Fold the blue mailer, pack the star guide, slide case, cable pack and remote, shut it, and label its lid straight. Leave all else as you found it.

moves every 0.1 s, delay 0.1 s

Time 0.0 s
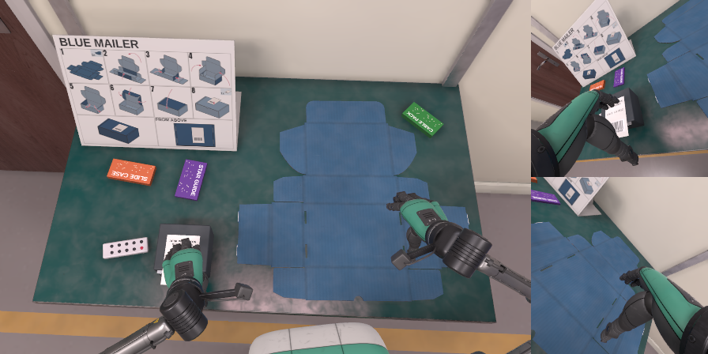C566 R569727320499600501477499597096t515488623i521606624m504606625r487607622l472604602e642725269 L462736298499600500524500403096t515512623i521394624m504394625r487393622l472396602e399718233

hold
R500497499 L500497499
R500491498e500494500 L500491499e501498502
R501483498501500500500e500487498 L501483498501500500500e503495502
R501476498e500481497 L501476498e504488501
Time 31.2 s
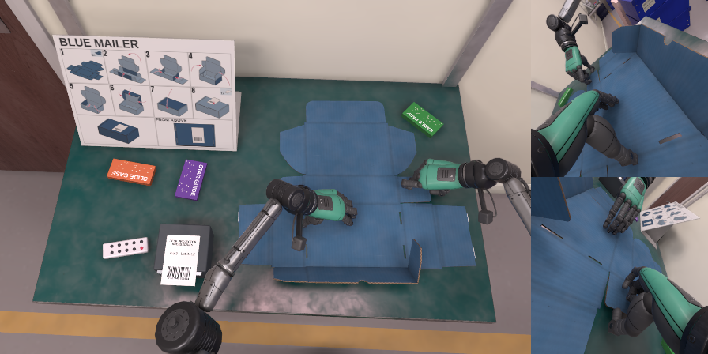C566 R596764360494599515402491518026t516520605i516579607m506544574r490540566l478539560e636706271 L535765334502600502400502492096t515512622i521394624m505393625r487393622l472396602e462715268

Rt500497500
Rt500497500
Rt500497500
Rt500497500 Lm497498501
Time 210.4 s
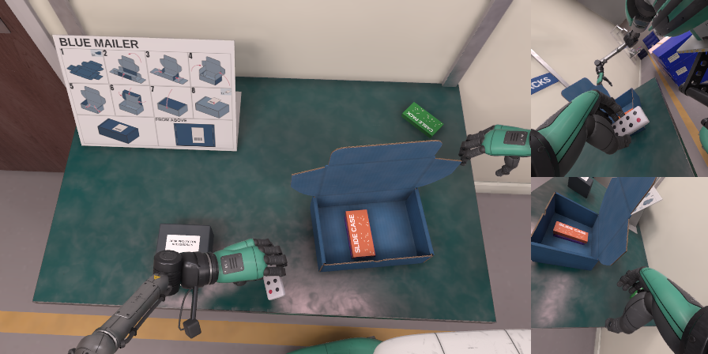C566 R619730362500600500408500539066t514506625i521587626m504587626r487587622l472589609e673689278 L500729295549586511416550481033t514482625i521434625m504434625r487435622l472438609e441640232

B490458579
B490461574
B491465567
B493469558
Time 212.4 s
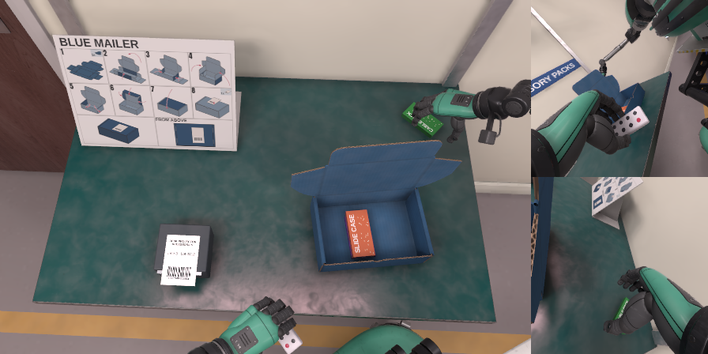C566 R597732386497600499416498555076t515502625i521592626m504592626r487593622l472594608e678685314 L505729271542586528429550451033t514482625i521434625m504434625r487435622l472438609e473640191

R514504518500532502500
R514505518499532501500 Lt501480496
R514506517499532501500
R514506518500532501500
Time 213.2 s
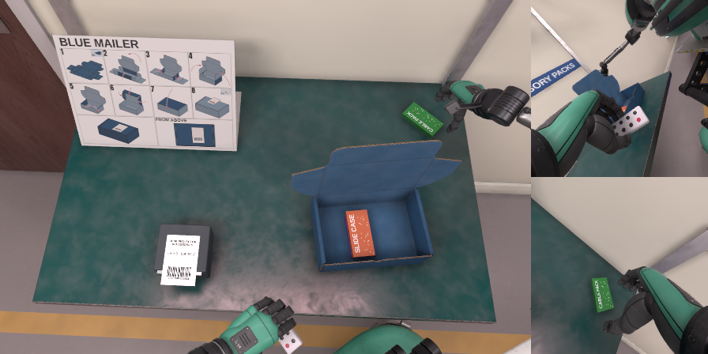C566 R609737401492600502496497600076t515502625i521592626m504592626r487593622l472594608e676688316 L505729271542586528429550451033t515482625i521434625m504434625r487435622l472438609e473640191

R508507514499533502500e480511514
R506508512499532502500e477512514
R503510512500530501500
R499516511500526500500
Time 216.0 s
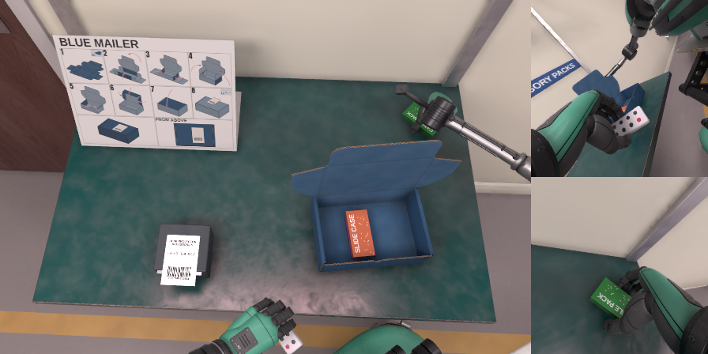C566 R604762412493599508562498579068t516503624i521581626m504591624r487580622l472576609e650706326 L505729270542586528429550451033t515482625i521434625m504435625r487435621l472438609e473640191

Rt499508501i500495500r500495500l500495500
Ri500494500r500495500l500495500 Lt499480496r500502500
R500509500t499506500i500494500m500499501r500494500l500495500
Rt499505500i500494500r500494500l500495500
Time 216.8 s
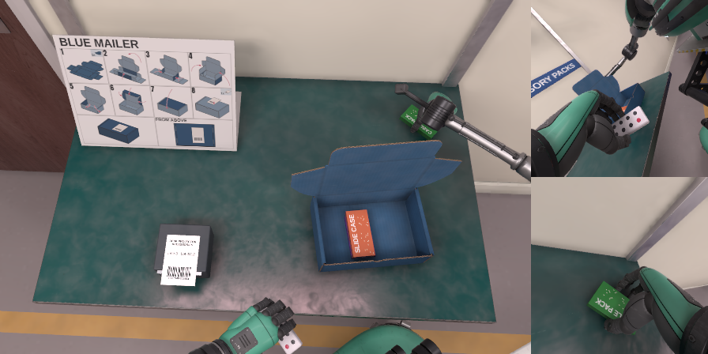C566 R604762412492599507562499579062t515504624i521571626m504592624r487568622l473565609e650706326 L505729270542586528429550451033t514482625i521434625m504434625r487434621l472438609e473640191

Rt501522499i499491498m500495501
R500507499
R500504499m500493500r500500499
R500497500i500489497m500492500r500498500l500499500
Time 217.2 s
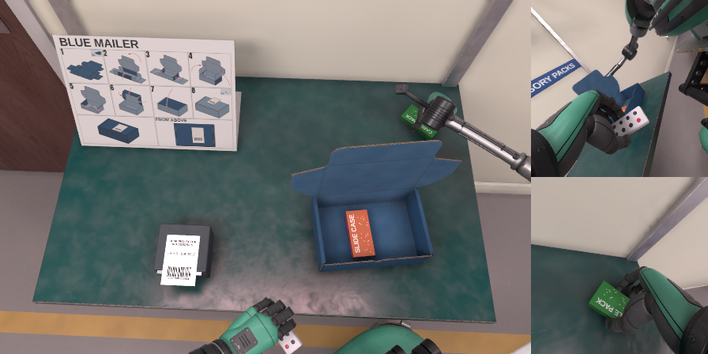C566 R603762412493599507562499579059t515508625i521571626m504592625r487575622l473577609e650706326 L505729270542586528429550451033t514482625i521434625m504434625r487434621l472438609e473640191

R500489500t501518498i500486497m500491500l500498500e504493502
R500481500
R501477500
R500481499i499483496r500499500l500499500
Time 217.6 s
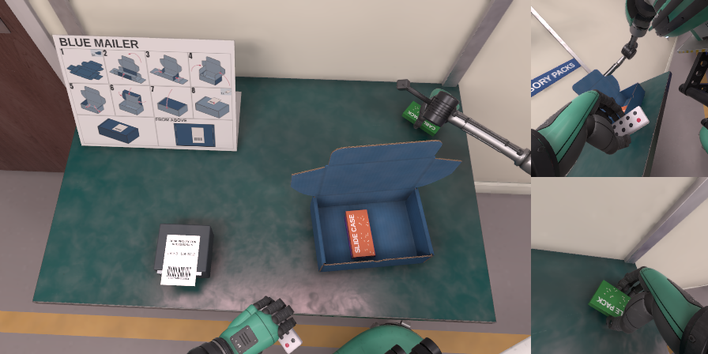C566 R604758412492599506562500579053t514511624i522573626m504583625r487574622l473575609e651704327 L505729271542586528429550451033t514482625i521434625m504434625r487434621l472438609e473640191

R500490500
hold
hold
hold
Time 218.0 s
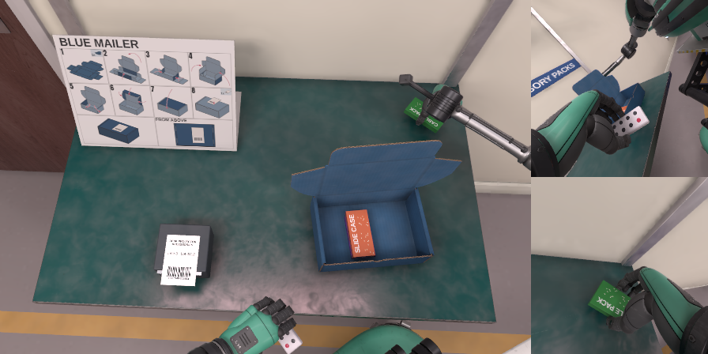C566 R604754412492599506561500579053t514510624i522572626m504583625r487573622l473575609e652703327 L505729271542586528429550451033t514482625i521434625m504434625r487434621l472438609e473640191

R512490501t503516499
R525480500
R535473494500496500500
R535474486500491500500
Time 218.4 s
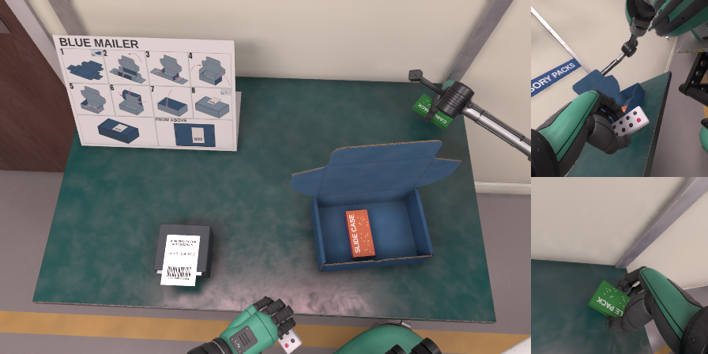C566 R610749412492599506561500579053t515510624i522572626m504583625r487574622l473575609e655701326 L505729271542586528429550451033t514482625i521434625m504434625r487434621l472438609e473640191

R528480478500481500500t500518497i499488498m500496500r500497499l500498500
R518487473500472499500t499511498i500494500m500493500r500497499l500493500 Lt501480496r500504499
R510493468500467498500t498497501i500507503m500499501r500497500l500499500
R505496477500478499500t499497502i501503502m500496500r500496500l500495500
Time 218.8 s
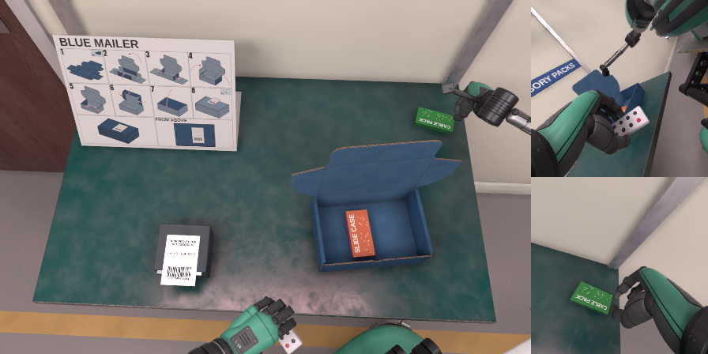C566 R620742403492600505535498594020t516532622i521554623m504578625r487571621l473571609e673691317 L505729271542586528429550451033t514482625i521434625m504434625r487435621l472438609e473640191

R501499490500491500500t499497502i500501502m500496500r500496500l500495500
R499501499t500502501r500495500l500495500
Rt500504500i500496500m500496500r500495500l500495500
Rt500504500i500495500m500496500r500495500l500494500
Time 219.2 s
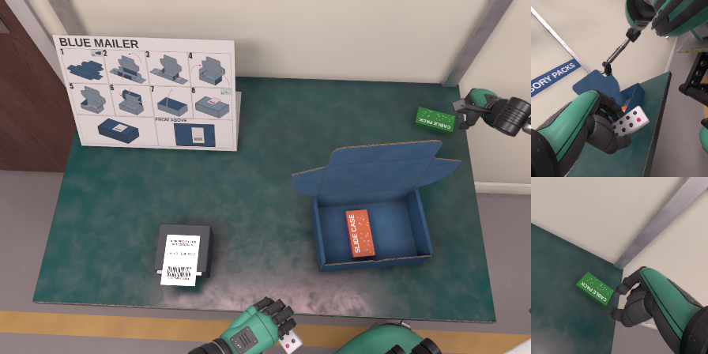C566 R620741398492600504522498598023t515528624i521556626m504575625r487566621l473566609e680684312 L505729271542586528429550451033t514482625i521434625m504434625r487435621l472438609e473640191

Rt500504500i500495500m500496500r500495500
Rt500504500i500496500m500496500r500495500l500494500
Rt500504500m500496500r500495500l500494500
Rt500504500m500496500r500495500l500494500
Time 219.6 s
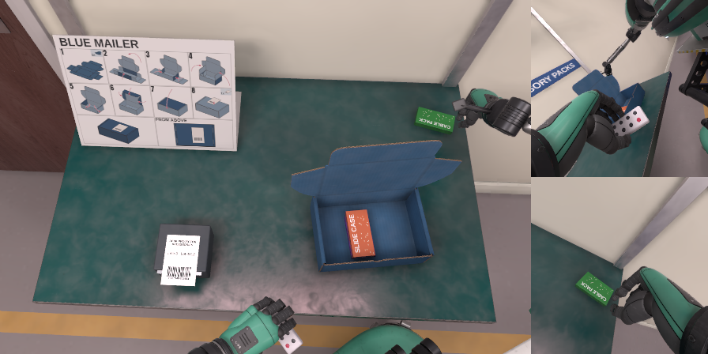C566 R620741398492600504522498597013t515533624i521551626m504570625r487559622l473559610e680684312 L505729271542586528429550451033t514482625i521434625m504434625r487435621l472438609e473640191

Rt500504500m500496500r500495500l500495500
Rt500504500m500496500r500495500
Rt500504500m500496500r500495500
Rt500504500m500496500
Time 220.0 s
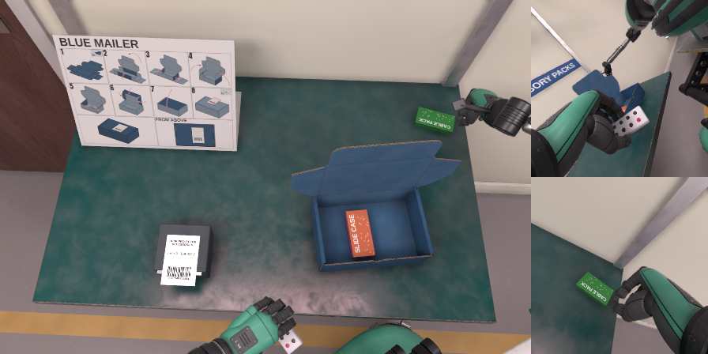C566 R620741398492600504522498597006t515537624i521551626m504565625r487553622l472554610e680684312 L505729271542586528429550451033t514482625i521434625m504434625r487435621l472438609e473640191

R499501501t500497500i500506500m500495500r500507500l500506500
R494508507500501499500t500490500i500509499m500502500r500515501l500511500
R488516515499503498500t500484500i500518500m500509500r500519500l500518500
R483523522498505498500t500482500i500521500m500514500r500519500l500515500
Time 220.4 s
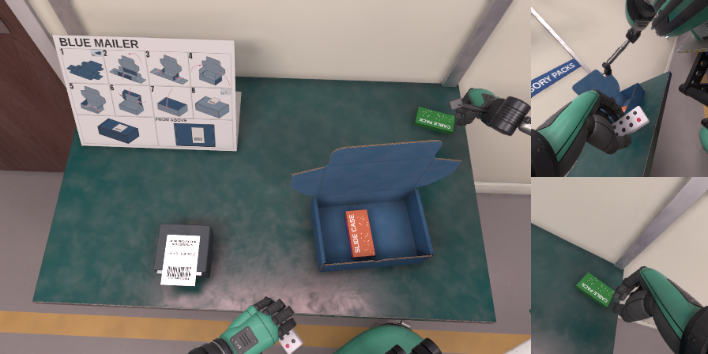C566 R619743400493600504523498597011t515533625i521557625m504562625r487561622l473561610e679686313 L505729271542586528429550451033t514482625i521434625m504434625r487435621l472438609e473640191

R481525525498505497500t500481500i500520501m500517501r500512500l500517500
R483523522499504497500t500481500i500520500m500516501r500514500l499520499
R486519517499503498500t500484500i500516500m500516500r500514500l501515499
R492510510500503499500r500513499
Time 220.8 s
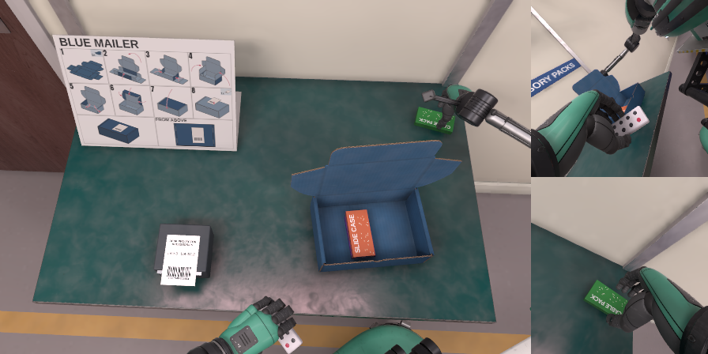C566 R612753410496600501529500596057t515511625i521582626m504582626r487580622l472585610e666698321 L505729271542586528429550451033t514482625i521434625m504434625r487435621l472438609e473640191

Rl501502500
R500500501
Rr500501500l499501500
R500500500l499502499
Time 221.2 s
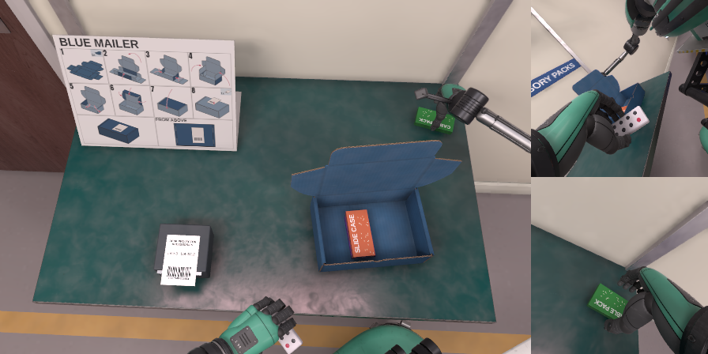C566 R611755411497600501531500595072t515504625i521590626m504590625r487590621l473590609e662700323 L505729271542586528429550451033t514482625i521434625m504434625r487435621l472438609e473640191

hold
hold
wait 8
R502510500
R503521500500501500500
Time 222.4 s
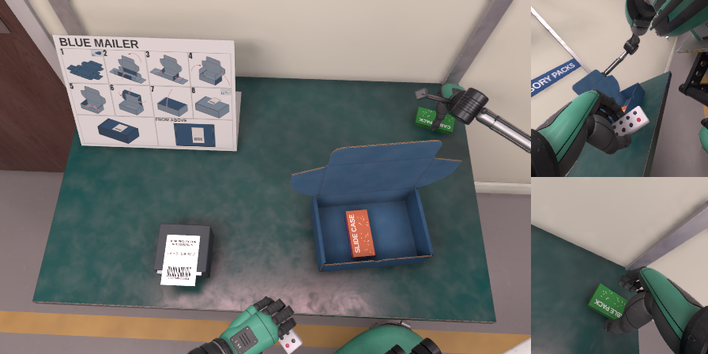C566 R611755411497600501531500595072t515503625i521590626m504590625r487591621l473588609e662700323 L505729271542586528429550451033t514482625i521434625m504434625r487435621l472438609e473640191

R502525499 Lt499480496i500510497r501504499
R501519499
R501510500
hold
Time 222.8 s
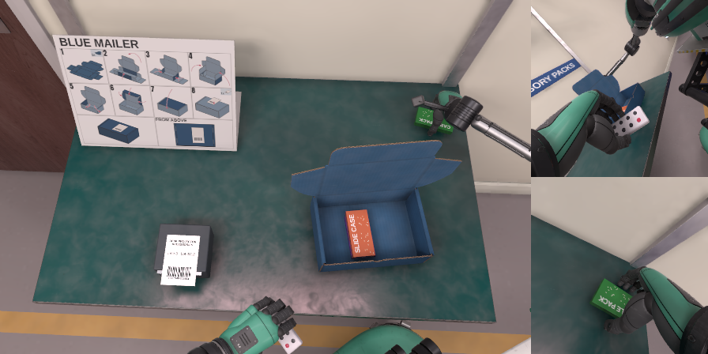C566 R611762412497600502532499595072t515503625i521590626m504590625r487590621l473588609e661703323 L505729271542586528429550451033t514482625i521434625m504434625r487435621l472438609e473640191

R500505499
Rm499500501
Rt500502500i500498500m499497501r500497500l499500500
R500502499t500504500i500496500m500495501r500495500l499498500
R500499499r500495500
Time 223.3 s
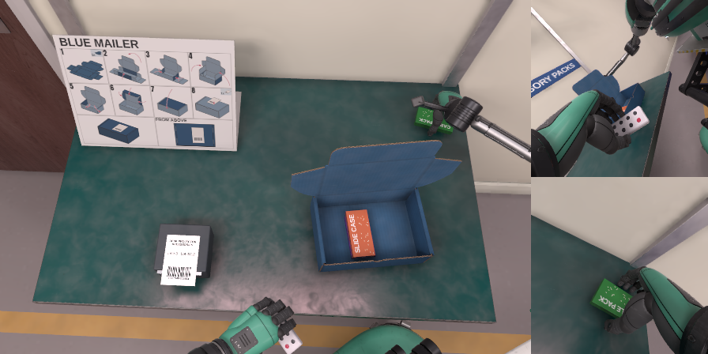C566 R611762412497600502532499595071t515504625i521589626m504590625r487589621l473587610e661703322 L505729271542586528429550451033t514482625i521434625m504434625r487435621l472438609e473640191

Rt500504500i500496500r500495500l500500499
R500499499t500504500i500496500m500495500r500495500l499502498
Rt500504500i500496500m500495500r500495500l499503498
Rt500504500i500496500m500495500r500495500l499507498
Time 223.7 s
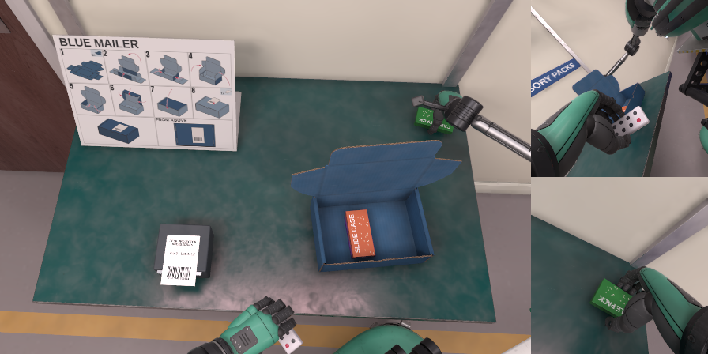C566 R611762412497600502532499595062t515508625i521584626m504586626r487583621l473584611e661703323 L505729271542586528429550451033t514482625i521434625m504434625r487435621l472438609e473640191

Rt500504500i500495500m500495500r500495500
Rt500504500i500495500m500495500r500495500
Rt500504500i500495500m500495500r500495500
Rt500499500i500495500m500495500r501500500
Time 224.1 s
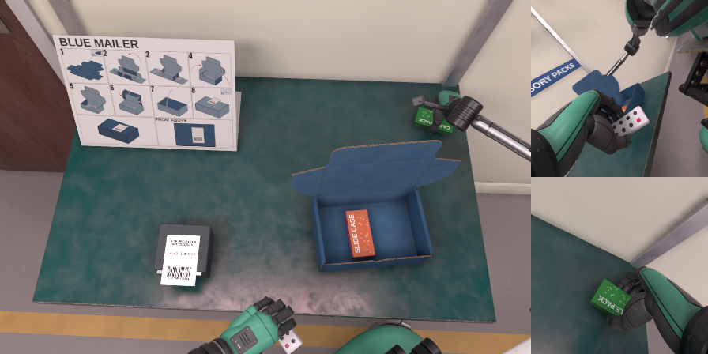C566 R611762411497600501532500595052t515512625i521578626m504579626r487577622l472591609e661703322 L505729271542586528429550451033t514482625i521434625m504434625r487435621l472438609e473640191

Ri500500499m500495500r500501500
Ri500501500m500494500
Rt500505500i500497500m500499500r500499500 Lt500480496
Rt500514499i500492500m500498499l500499500
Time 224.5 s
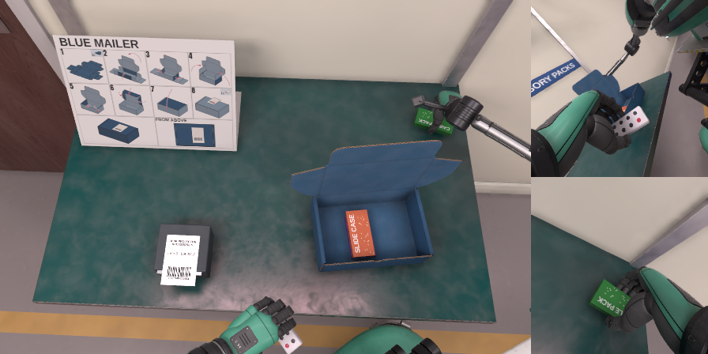C566 R611762411497600501532500595052t515510625i521578625m504575626r487578622l472591609e661703322 L505729271542586528429550451033t514482625i521434625m504434625r487435621l472438609e473640191

R500496500t501522497i500488498m500497498r500498500
R500492500t501522497m500495498r500497500l500499500
R500486500t501522496i499487497m500492498l500498501
R500483500
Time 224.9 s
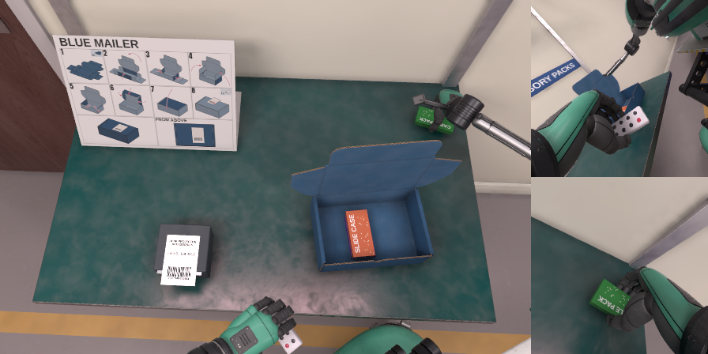C566 R611760411497600501532500595048t515514625i521576625m504576625r488576622l472589609e661702323 L505729271542586528429550451033t514482625i521434625m504434625r487435621l472438609e473640191

R500480500r500497499
R500481500i500487498l500501500
R500488500
hold
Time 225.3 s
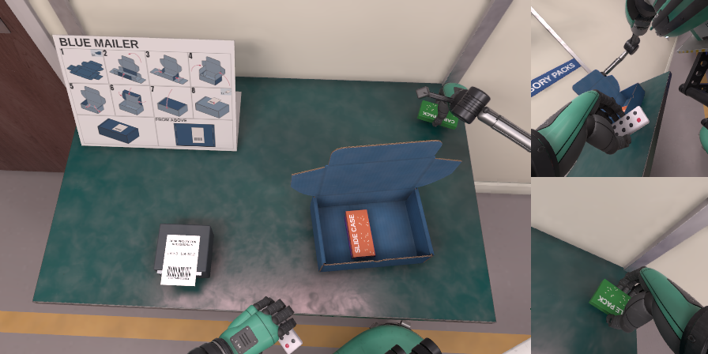C566 R611753411497600502532500595047t515513624i521575625m504575625r487575621l472588610e662700323 L505729271542586528429550451033t514482625i521434625m504434625r487435621l472438609e473640191

hold
R513491501
R526482501
R534474494500497500500
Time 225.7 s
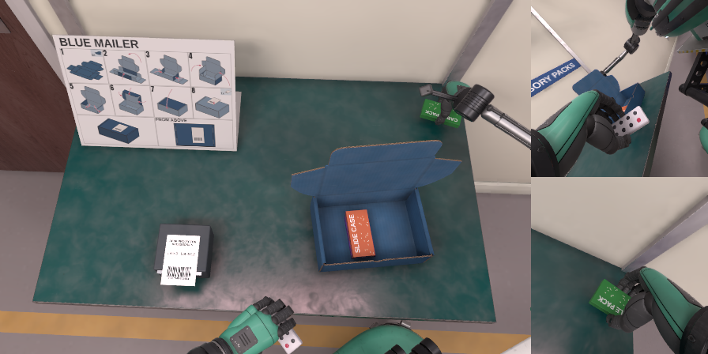C566 R613752411497600501532500595047t515513624i521575625m504575625r487575621l473588609e663699322 L505729271542586528429550451033t514482625i521434625m504434625r487435621l472438609e473640191

R533475484500491500500
R525480475500481500500
R515487468500472500500
R507492461499467500500 Lt501480496i499510497
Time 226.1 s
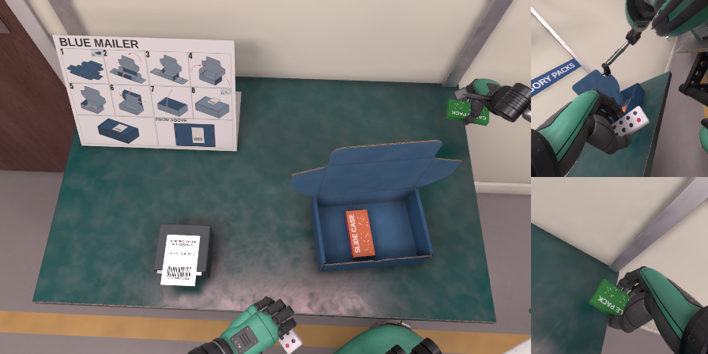C566 R626742404497600501514499599047t515513624i521575625m504575625r487575621l473588609e677688315 L505729271542586528429550451033t514482625i521434625m504434625r487435621l472438609e473640191

R504494457499466500500e525455468
R502495455500466500500e520459467
R502495454500466500500
R502495454499466500500
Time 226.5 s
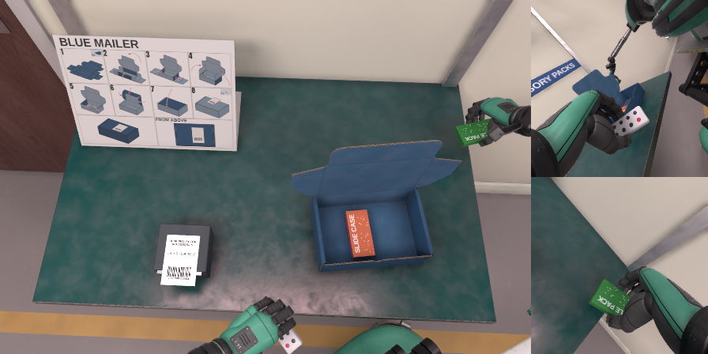C566 R627740387498600501468499595047t515513624i521575625m504575625r487575621l473588609e687671302 L505729271542586528429550451033t515482625i521434625m504435625r487435621l472438609e473640191

R503496454499466500500
R502495455500466501500
R502495455500466500500
R502495455499466500500
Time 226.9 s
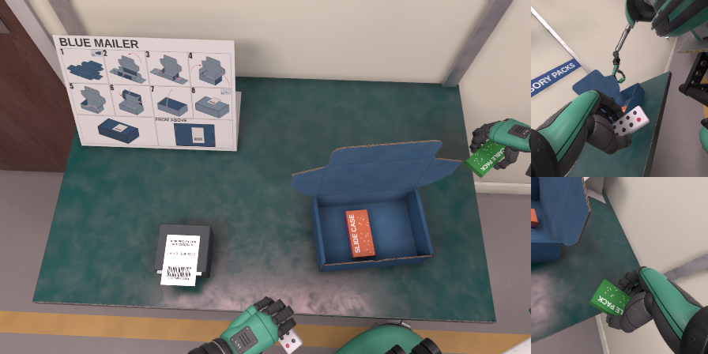C566 R628738371499600500433499574047t515513624i521575625m504575625r487575621l473588609e691660290 L505729271542586528429550451033t515482625i521434625m504435625r487435621l472438609e473640191

R502496455499466500500
R501496456499466500500
R500496457499466500500
R495496461499465500500
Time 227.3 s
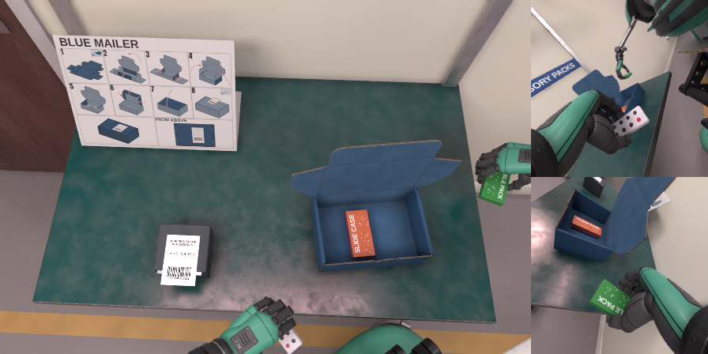C566 R629736351500600501405500530047t515513624i521575625m504575625r487575621l473588609e695661280 L505729271542586528429550451033t515482625i521434625m504435625r487435621l472438609e473640191

R488496465499467500500
R471497470499477500500
R454497474498488500500
R441498482
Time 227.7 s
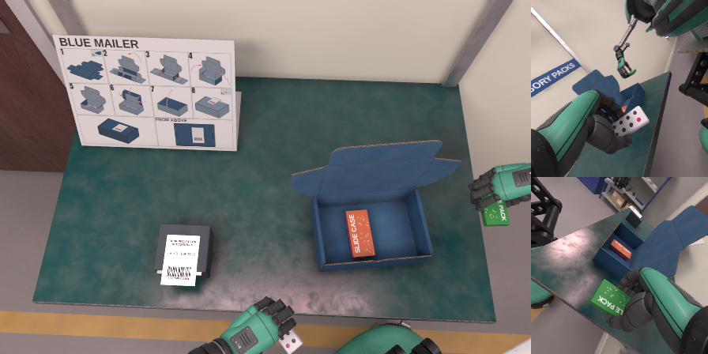C566 R621735337500600500400500493047t515513624i521575625m504575625r487575621l473588609e696664279 L505729271542586528429550451033t515482625i521434625m504435625r487435621l472438609e473640191

R436498490
R434499494
R433499495499500501500
R433499494
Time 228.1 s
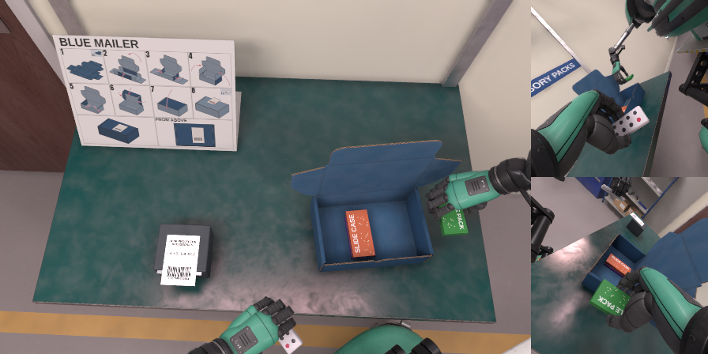C566 R599735333501600499400501491047t515513624i521575625m504575625r487575621l473588609e691669295 L505729271542586528429550451033t515482625i521434625m504435625r487435621l472438609e473640191

R433499494499501500500
R433502495e454539548
R435507495e449535542 Lt499480496
R446521496500500501500
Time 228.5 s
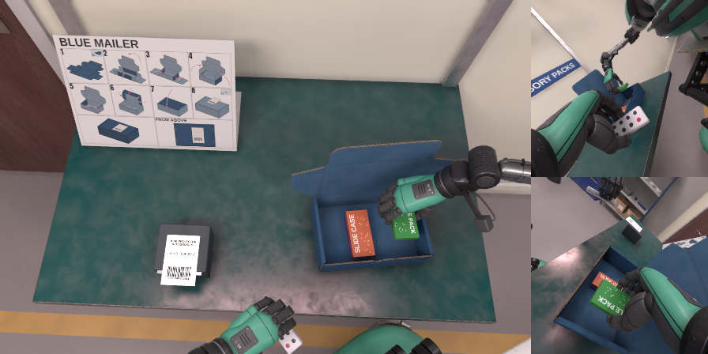C566 R569735330501600497400501491047t515513624i521575625m504575625r487575621l473588609e676685316 L505729271542587528429550451033t515482625i521434625m504435625r487435621l472438609e473640191

R460536497
R477542499
R489540500
R496532501
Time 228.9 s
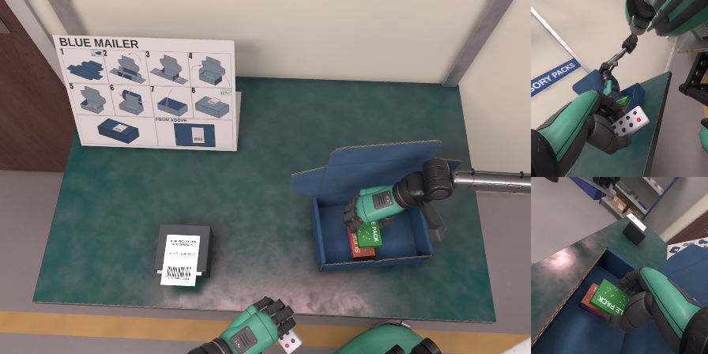C566 R554746329500600496400500491047t515513624i521575625m504575625r487575621l473588609e661696325 L505729271542586528429550451033t515482625i521434625m504435625r487435621l472438609e473640191

R498523501t500516498i500490498m500495499r500499500
R499511501t500505500i500497500m500498500l500501500
R500504500t500499500i500501500m500501500r500501500
Rt500499500i500502500m500502500r500502500l500501500
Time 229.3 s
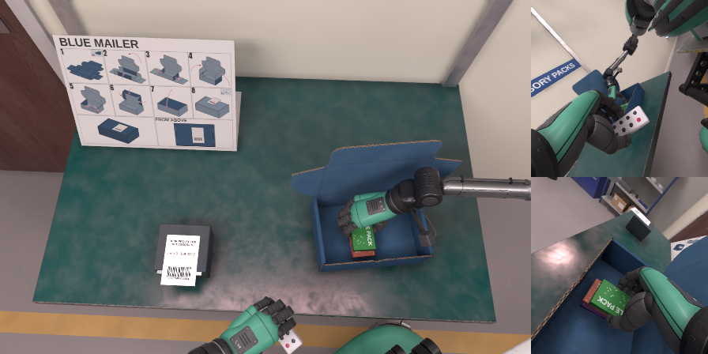C566 R553756330500600496400499491049t515512625i521575626m504575625r487575621l472589609e659700324 L505729271542586528429550451033t515482625i521434625m504435625r487435621l472438609e473640191

Rt500499500i500502500m500502500r500503500l500502499
Rt500499500i500503500m500503500r500503500l500502499
Rt500495500i500507500m500507500r500507500l500506498
R501500500t500491500i500511500m500511500r500511500l499510496
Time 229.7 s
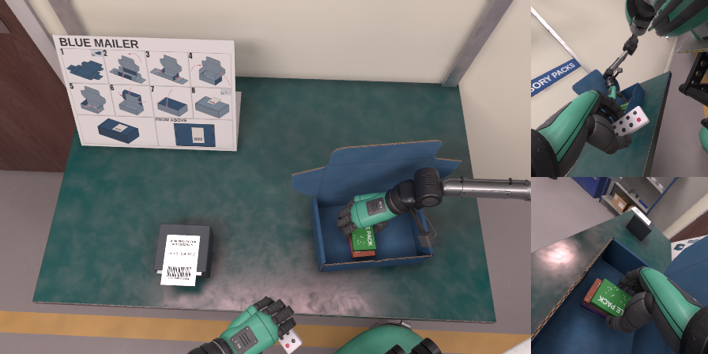C566 R553756330500600496400500491054t515510624i521578626m504578625r487578621l473588609e659700324 L505729271542586528429550451033t515482625i521434625m504435625r487435621l472438609e473640191

Rt500493500r500510500
Rt500498500
Rm500502500l500502499
Rl500501500
Rl500499500
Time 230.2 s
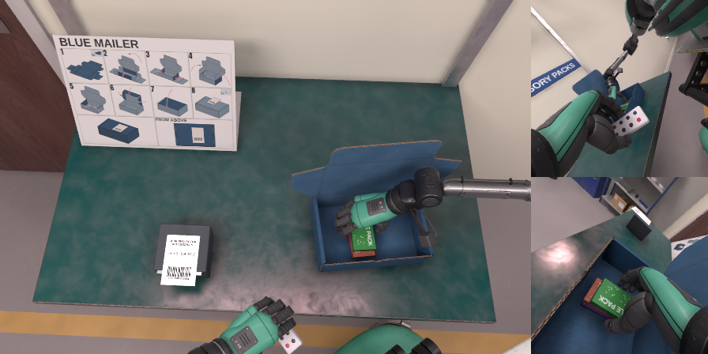C566 R553756330500600496400500491070t515504625i521589626m504588625r487589621l473595607e660700324 L505729271542586528429550451033t515482625i521434625m504435625r487435621l472438609e473640191

Rl500498501
Rl500497501
R500498500l500496502
R502487500l500498501
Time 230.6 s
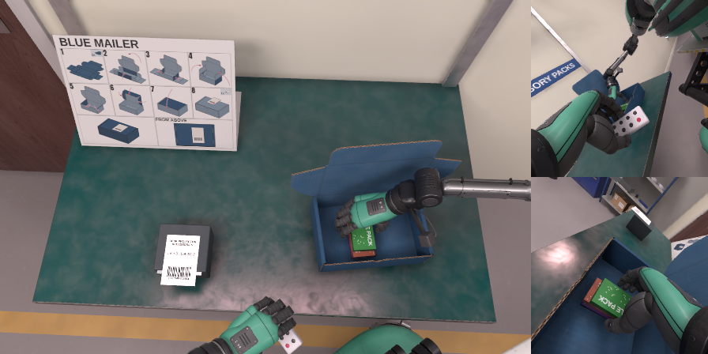C566 R553756330500600496400500491070t515504625i521589626m504589625r487589621l473593608e660700324 L505729271542586528429550451033t515482625i521434625m504435625r487435621l472438609e473640191

R504474500
R507463500
R511459499
R521459500501499500500
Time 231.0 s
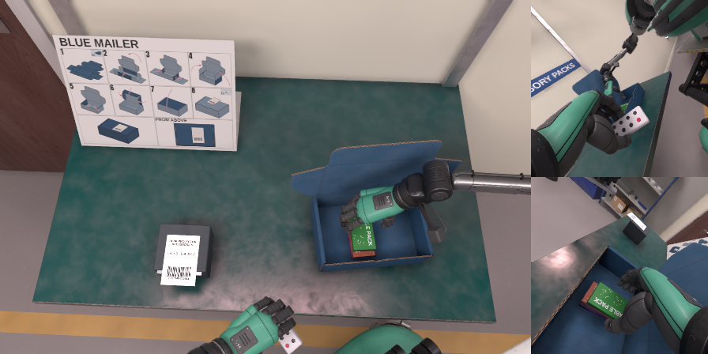C566 R555745330500600497400500491070t515504625i521589626m504589625r487589621l473592608e662697324 L505729271542586528429550451033t515482625i521434625m504435625r487435621l472438609e473640191

R531463501
R536471501502498500500
R535479501
R529486501501498499500
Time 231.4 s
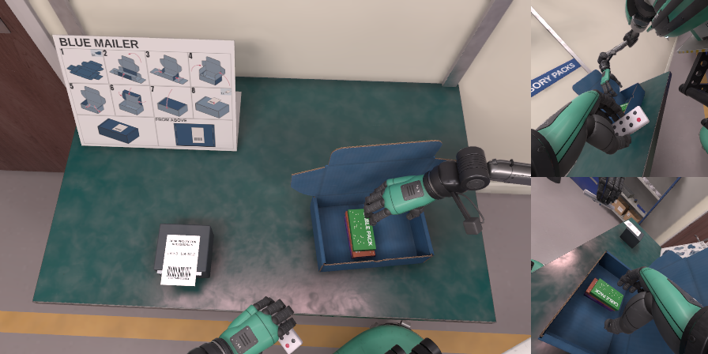C566 R567732330499600499401499489070t515504625i521589626m504589625r487589621l473592608e672688319 L505729271542586528429550451033t515482625i521434625m504435625r487435621l472438609e473640191

R522490501
R513494501
R505497501500500500500
hold
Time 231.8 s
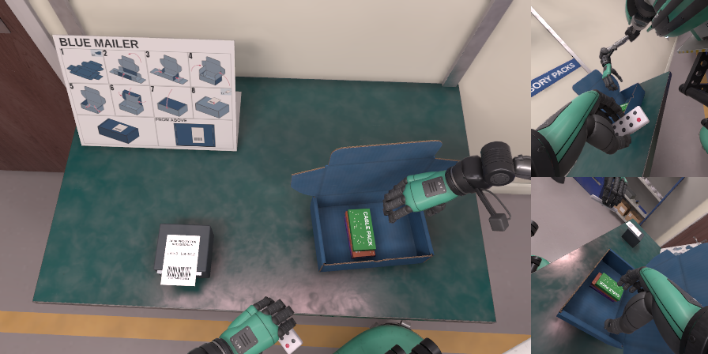C566 R575728330500600500401500488070t515504625i521589626m504589625r487589621l473592608e679682313 L505729271542586528429550451033t515482625i521434625m504435625r487435621l472438609e473640191

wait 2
L497499502501498500500
L489499508503493501500
L478498516505485503500
L468497521507479504500
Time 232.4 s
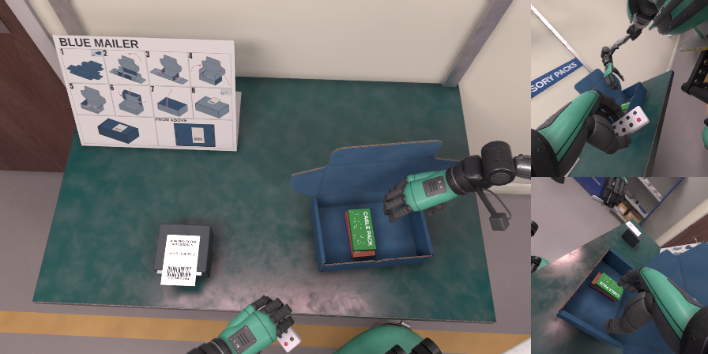C566 R575728330500600500401500488070t515504625i521589626m504589625r487589621l473592608e679682313 L503729272540586531430551449033t515482625i521434625m504435625r487435621l472438609e473641189

L462497523508475506500
L460498522509473507500e496529465
L462499521509473509500e496537463
L469501519508475510500e496545466
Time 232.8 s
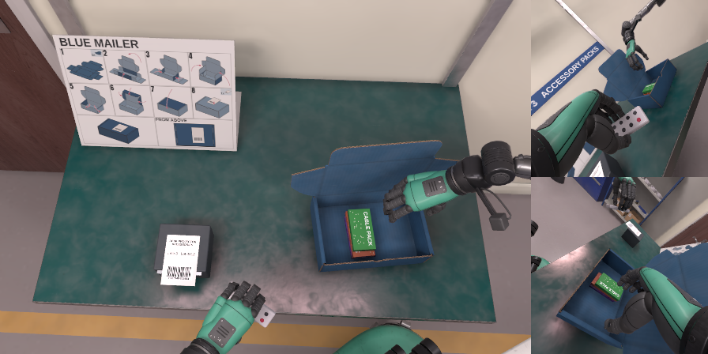C566 R575728330500600500401500488070t515504625i521589626m504589625r487589621l473592608e679682313 L488728282520584550445552434033t515482625i521434625m504435625r487435621l472438609e472649179

L478503517507479510500
L486504515506483509500
L493504513505487508500
L498503510503491506500
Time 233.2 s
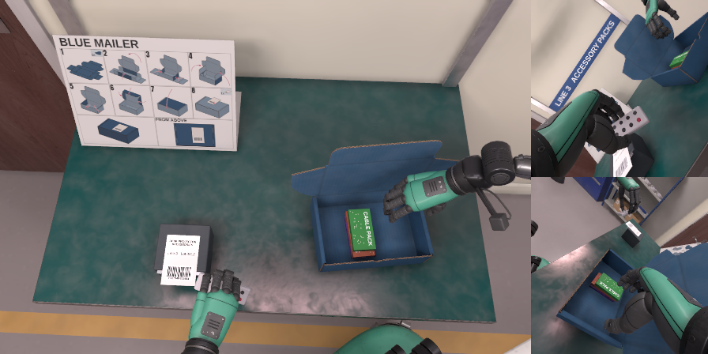C566 R575728330500600500401500488070t515504625i521589626m504589625r487589621l473592608e679682313 L477729290492579560460553425033t515482625i521434625m504435625r487435621l472438609e470668167

L500502506
L501501503501498502500
L501501502
L502499502
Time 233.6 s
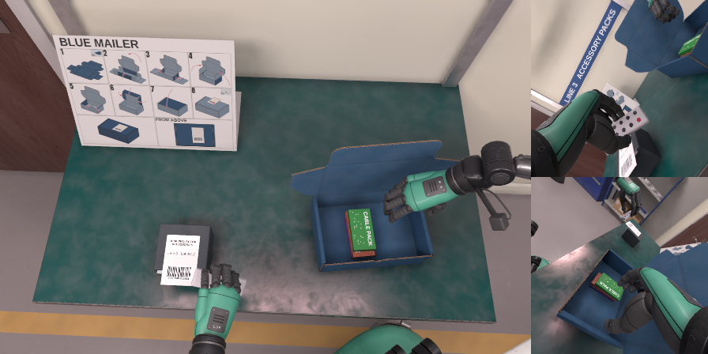C566 R575728330500600500401500488070t515504625i521589626m504589625r487589621l473592608e679682313 L476730293483577561463553423033t515482625i521434625m504435625r487435621l472438609e470680165

hold
hold
L500500500
hold
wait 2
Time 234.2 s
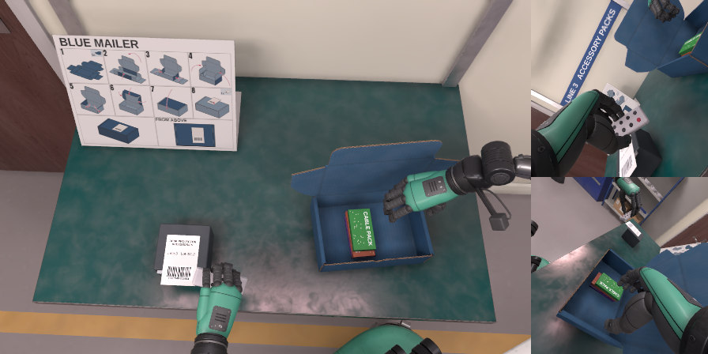C566 R575728330500600500401500488070t515504625i521589626m504589625r487589621l473592608e679682313 L476730293482577562463553424033t515482625i521434625m504435625r487435621l472438609e470681165

L499500500499499500500
L497500501
L496500502499498501500e501506499
L493501503498496501500
L489500506496493502500
